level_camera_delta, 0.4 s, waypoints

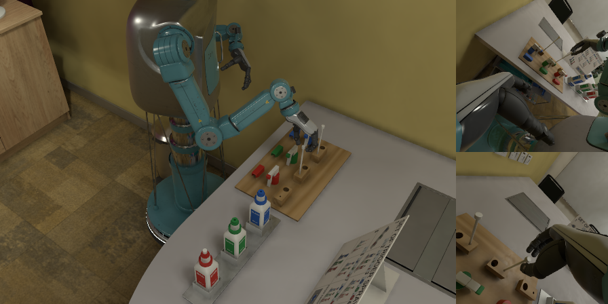R 255 1092 1183, 0 100 0, 80 0 -60, 26, tips 15 26 124, 21 67 126, 4 68 125. L 17 1097 1598, -46 22 -86, -77 -58 27, 96, tips 15 12 123, 21 -106 124, 4 -106 125. Base. Camera 1281, -1 69 72, 100 1 0

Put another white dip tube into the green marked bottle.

R499504500500500500493t500504500i500495500m500496500 L500500500 B500500500
